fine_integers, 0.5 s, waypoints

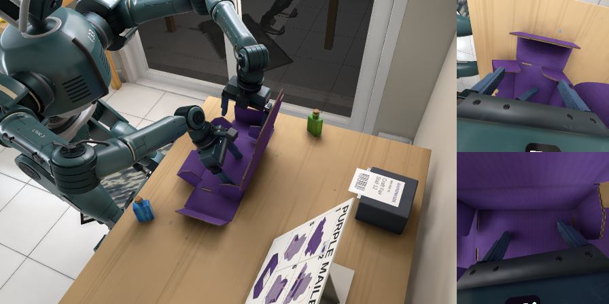R 544 -30 18, 47 9 -88, 21 -98 1, 96. L 525 100 86, -17 -4 -98, 98 -6 -17, 109. Base. Camera 854 -636 852, -31 59 -74, 92 38 -9
54401,-2959,1828,-29870,-3266,-7600,9559,52537,10037,8616,-22080,-20958,2382,10934,0,0,0

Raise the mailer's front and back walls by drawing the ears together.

54451,-3196,364,-30299,-3339,-7449,9609,50761,9895,7118,-21560,-21058,2676,11000,7,-1,0
